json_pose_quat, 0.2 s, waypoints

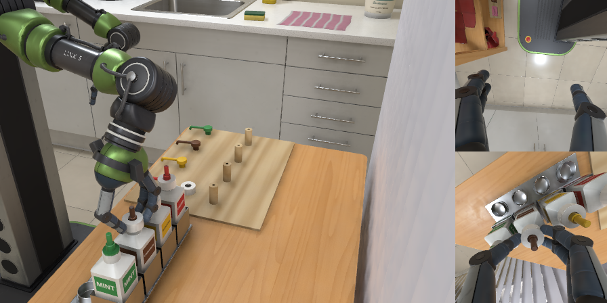R 537 -375 917, 2 4 -100, 37 93 4, 27, tips 0 -22 145, 12 22 146, -12 22 147. L 122 222 820, 0 0 -100, -100 0 0, 126, tips 0 75 145, 12 -74 147, -12 -74 147. Base. Camera 873 -877 1394, -27 82 -50, 95 32 1
{"right": {"position": [0.537, -0.375, 0.917], "rotation": [0.006, 0.188, 0.982, 0.021], "gripper": 0.027, "thumb": [0.000, -0.022, 0.145], "index": [0.012, 0.022, 0.146], "middle": [-0.012, 0.022, 0.147]}, "left": {"position": [0.122, 0.222, 0.820], "rotation": [0.001, 0.707, -0.707, -0.001], "gripper": 0.126, "thumb": [0.000, 0.075, 0.145], "index": [0.012, -0.074, 0.147], "middle": [-0.012, -0.074, 0.147]}, "base": [0.000, 0.000, 0.000]}

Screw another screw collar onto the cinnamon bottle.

{"right": {"position": [0.536, -0.375, 0.916], "rotation": [0.018, 0.471, 0.882, 0.029], "gripper": 0.013, "thumb": [0.000, -0.009, 0.141], "index": [0.012, 0.011, 0.143], "middle": [-0.012, 0.010, 0.144]}, "left": {"position": [0.121, 0.222, 0.820], "rotation": [0.000, 0.707, -0.707, -0.001]}}
